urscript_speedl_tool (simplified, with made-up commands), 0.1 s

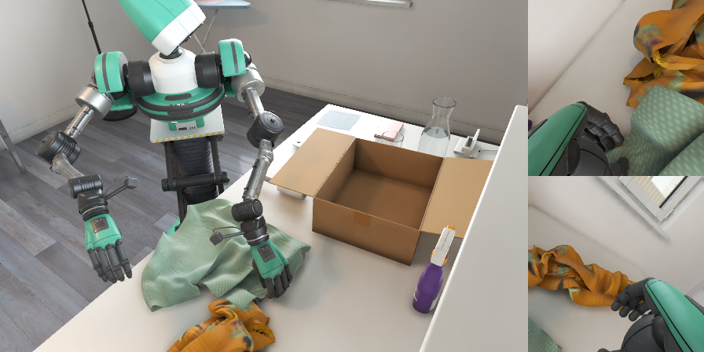R -374 695 577, 17 94 -29, 46 -34 -82, 52, tips 15 13 125, 21 80 126, 4 80 126, -12 81 122, -28 83 110. L -35 837 607, 1 100 -1, -52 1 85, 19, tips 15 -32 123, 21 -66 125, 4 -66 125, -13 -66 122, -27 -67 109. Camera 852, -3 60 80, 100 5 0

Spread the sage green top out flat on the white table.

right: speedl(in_tool([0.000, 0.000, 0.000, 0.00, 0.00, 0.00]), a=5)
right: rq_move(119)
right: set_thumb([0.000, 0.000, 0.000])
right: set_index([0.000, 0.000, 0.000])
right: set_middle([0.000, 0.000, 0.000])
right: set_ring([0.000, 0.000, 0.000])
right: set_little([0.000, 0.000, 0.000])
left: speedl(in_tool([0.000, 0.000, 0.000, 0.00, 0.00, 0.00]), a=5)
left: rq_move(214)
left: set_thumb([0.006, -0.100, -0.018])
left: set_index([0.000, 0.057, -0.013])
left: set_middle([0.000, 0.034, -0.004])
left: set_ring([0.000, 0.021, 0.000])
left: set_little([0.000, 0.012, -0.006])
